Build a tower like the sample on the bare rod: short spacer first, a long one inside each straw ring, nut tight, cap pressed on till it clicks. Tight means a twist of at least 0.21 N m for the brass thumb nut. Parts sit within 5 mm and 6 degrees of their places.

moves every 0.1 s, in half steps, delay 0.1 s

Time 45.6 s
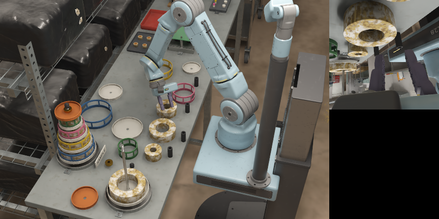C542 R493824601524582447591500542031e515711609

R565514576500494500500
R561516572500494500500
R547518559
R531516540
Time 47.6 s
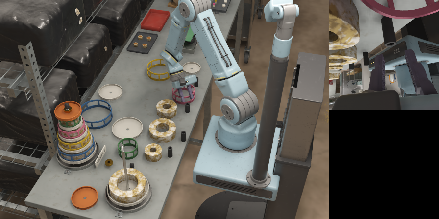C542 R513832619526582449589500546031e522715621

R504528498
R504522503
R503512501
R502504499
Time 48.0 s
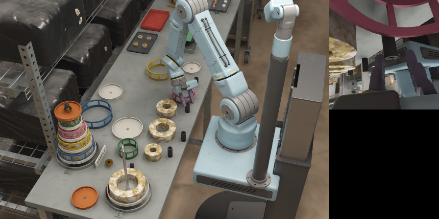C542 R514837619526582449589500546031e519719624

hold
hold
R500500500500498500482
hold
hold
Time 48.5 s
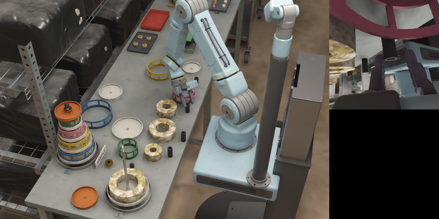C542 R514837618527582449589500547030e519719624

hold
hold
hold
R499496498
R492484489500500500490
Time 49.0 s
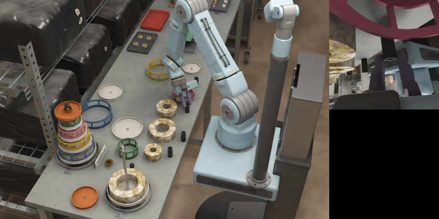C542 R514837618527582449588500547019e519719624

R484468474
R473456453
R461448435
R455446424
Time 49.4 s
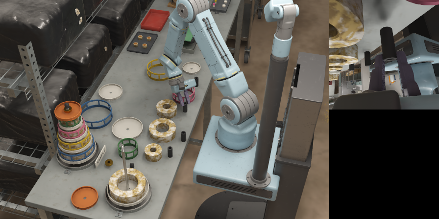C542 R511831613527582449588500547019e520714617

R453446421
R452446419
R451446417
R452448419
